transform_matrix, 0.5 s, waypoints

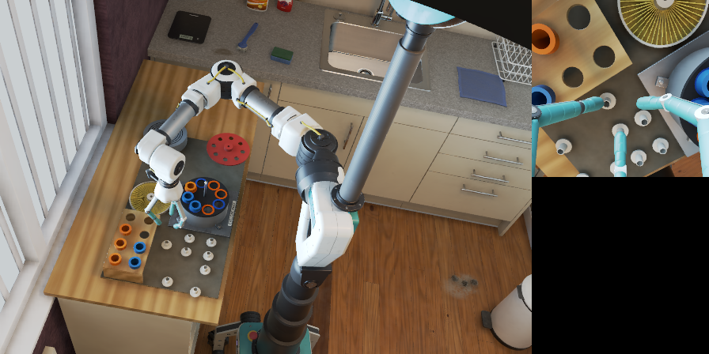R 441 -179 123, -1 0 -100, -95 -31 1, 47, tips 0 -30 200, 26 15 199, -25 15 199. Base. Camera 387 828 1610, -14 -62 -77, -99 5 14
matrix: 0.310 -0.951 -0.009 0.441 -0.951 -0.310 -0.002 -0.179 -0.001 0.009 -1.000 0.123; gripper: 0.047; thumb: 0.000 -0.030 0.200; index: 0.026 0.015 0.199; middle: -0.025 0.015 0.199
base: 0.000 0.000 0.000

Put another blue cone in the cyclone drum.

matrix: 0.309 -0.951 -0.002 0.526 -0.951 -0.309 0.002 -0.097 -0.003 0.001 -1.000 0.118
